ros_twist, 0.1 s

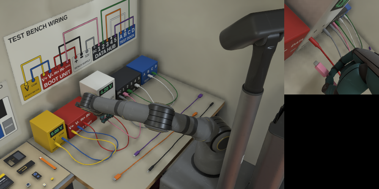R 519 94 47, 5 -2 -100, 0 -100 2, 0, tips 15 34 90, 16 45 91, 6 38 52. Base. Camera -225 847 995, 47 -64 -61, -80 -60 2

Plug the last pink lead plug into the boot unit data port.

twist: {linear: {x: 0.057, y: 0.002, z: -0.015}, angular: {x: 0.00, y: 0.02, z: 0.03}}
gripper: {position: 0.000}
thumb: {thumb_x: 0.000, thumb_y: 0.000, thumb_z: 0.000}
index: {index_x: 0.000, index_y: 0.000, index_z: 0.000}
middle: {middle_x: 0.000, middle_y: 0.000, middle_z: 0.000}
cmd_vel: {linear: {x: 0.000, y: 0.000}, angular: {z: 0.00}}
